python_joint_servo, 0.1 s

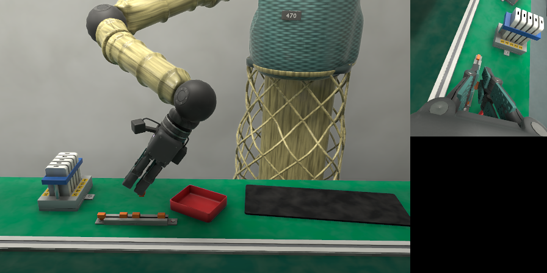R joints 73 33 86 92 48 101 130, 808 -203 855, 21 -53 -82, -93 -37 0, 10. Torso joints 748. Base. Camera 1419 215 1257, -86 -36 -37, -38 92 0
arm.servo_j([1.269, 0.574, 1.504, 1.608, 0.842, 1.754, 2.272])
arm.gripper.move(0.010)
torso.move(0.748)
base.move(0.000, 0.000, 0.000)

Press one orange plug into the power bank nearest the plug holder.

arm.servo_j([1.304, 0.642, 1.509, 1.648, 0.863, 1.756, 2.234])
arm.gripper.move(0.000)
